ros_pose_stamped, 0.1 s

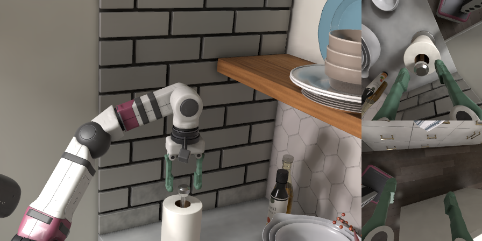R 290 -290 248, 43 -3 -90, 34 -92 19, 100. L 311 503 294, 2 3 -100, -87 -50 -4, 55. Camera 592 -570 863, -25 91 -34, 96 29 6
right_pose: {position: {x: 0.2901, y: -0.2899, z: 0.2480}, orientation: {x: 0.956, y: 0.190, z: 0.216, w: 0.056}}
right_gripper: {position: 0.1000}
left_pose: {position: {x: 0.3112, y: 0.5029, z: 0.2943}, orientation: {x: -0.866, y: 0.500, z: -0.002, w: 0.020}}
left_gripper: {position: 0.0546}

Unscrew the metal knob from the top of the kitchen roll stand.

right_pose: {position: {x: 0.2901, y: -0.2898, z: 0.2479}, orientation: {x: 0.956, y: 0.190, z: 0.216, w: 0.057}}
left_pose: {position: {x: 0.3120, y: 0.5040, z: 0.2788}, orientation: {x: -0.866, y: 0.500, z: -0.002, w: 0.002}}
left_gripper: {position: 0.0446}
